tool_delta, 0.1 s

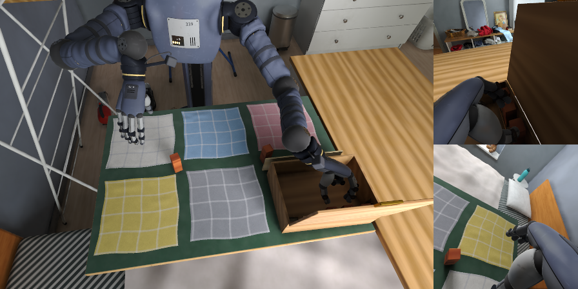R -212 569 472, 0 100 0, -10 0 -100, 96, tips 15 -12 123, 21 106 124, 4 106 125, -13 107 122, -28 104 102. L 347 662 281, 16 82 -56, -99 13 -10, 42, tips 15 -18 124, 23 -75 125, 7 -75 125, -10 -40 66, -22 -40 59. Base. Camera 799, 0 82 58, 100 0 0

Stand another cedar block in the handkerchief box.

R500500500500500500500t500500500 L500501500500500500499t500499500i500500500m500501500r500500500l501500501
